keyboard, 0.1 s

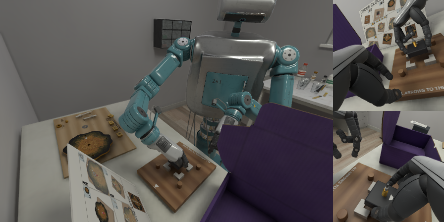R 62 425 392, 33 89 32, 71 -1 -71, 33, tips 16 13 124, 14 75 125, 6 45 62. L 189 412 445, -34 93 -13, 34 25 91, 13, tips 15 -27 124, 15 -66 125, 6 -44 74. Base. Camera 1288, 2 50 87, 100 -5 0

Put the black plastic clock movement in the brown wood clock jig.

R> f3 x15
